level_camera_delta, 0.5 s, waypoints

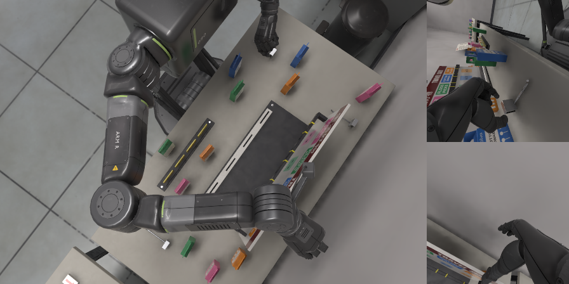R 203 830 -86, 0 100 0, 81 0 -59, 96, tips 15 -12 123, 21 106 124, 4 106 125, -13 107 122, -28 104 102. L 225 1254 525, 51 76 -39, 60 0 80, 27, tips 15 -18 124, 15 -76 125, 6 -44 74, -10 -40 66, -22 -39 59. Base. Camera 1302, 0 99 13, 100 0 0

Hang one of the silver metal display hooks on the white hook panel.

R500500500500500500500 L507515496500500500473t501480497i502518497m500500497r500500497l501500497 B500500500
